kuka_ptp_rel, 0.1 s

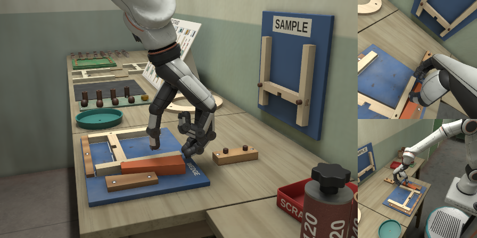R joints -22 20 111 -21 37 19, 559 209 51, -33 -1 -95, 94 3 -33, 55, tips 21 29 176, 34 106 178, 9 104 178, -14 57 94, -30 56 85. Torso joints 500. Base. Camera 394 -496 362, 23 91 -33, 97 -26 -2

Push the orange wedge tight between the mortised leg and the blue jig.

GRIP(54.5)
